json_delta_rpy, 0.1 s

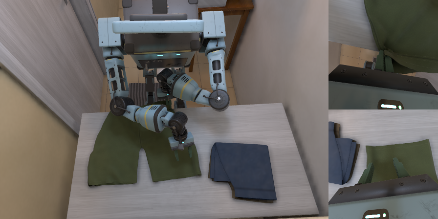R 608 79 95, 52 12 -85, 22 -98 0, 55. L 284 22 22, 35 8 -93, 1 -100 -8, 2. Base. Camera 896 7 1153, -46 -1 -89, 4 100 -3

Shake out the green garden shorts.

{"right": {"position": {"x": 5.8, "y": 11.8, "z": -6.8}}, "left": {"grip": 0.00}}
